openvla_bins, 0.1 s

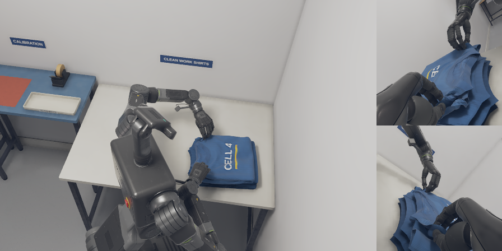R 53 230 1840, 17 22 96, 36 -92 15, 1, tips 16 43 120, 21 59 125, 4 60 124, -12 59 122, -28 60 110. L 85 57 2001, 17 87 47, -46 -35 81, 0, tips 16 -46 121, 21 -59 126, 4 -56 125, -12 -51 122, -27 -54 109. Base. Camera 2444, 4 -65 -76

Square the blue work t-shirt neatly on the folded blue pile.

128 128 128 128 128 128 0 128 128 128 128 128 128 128 128 128 128 128 128 128 128 128 128 128 128 128 128 128 0 128 128 128 128 128 128 128 128 128 128 128 128 128 128 128 128 128 128
